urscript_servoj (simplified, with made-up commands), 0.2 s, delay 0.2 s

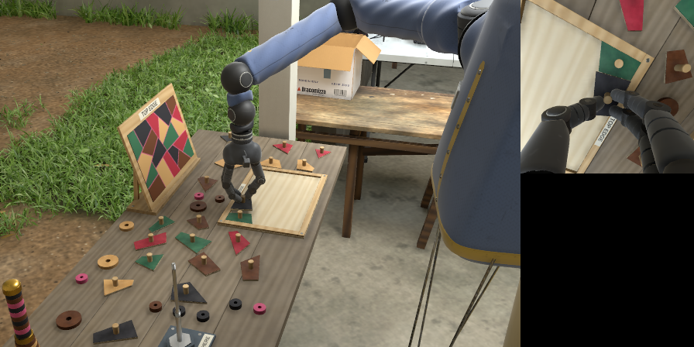R joints 80 58 -100 107 -73 -11 122, 667 -385 54, 0 0 -100, 96 29 0, 8, tips 0 -16 176, 15 15 178, -15 14 178. Torso joints 829. Base. Camera 357 1131 966, 15 -87 -48, -99 -17 0
servoj([1.3963, 1.0059, -1.7539, 1.8747, -1.2778, -0.1915, 2.1242])
rq_move(242)
set_thumb([0.000, -0.016, 0.176])
set_index([0.015, 0.015, 0.178])
set_middle([-0.015, 0.014, 0.178])
set_torso([0.829])
set_base([0.000, 0.000, 0.0000])

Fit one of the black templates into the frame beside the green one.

servoj([1.3855, 1.0045, -1.7562, 1.8661, -1.2685, -0.2007, 2.1198])
rq_move(247)
set_thumb([0.000, -0.014, 0.176])
set_index([0.015, 0.012, 0.177])
set_base([0.000, 0.000, -0.0001])
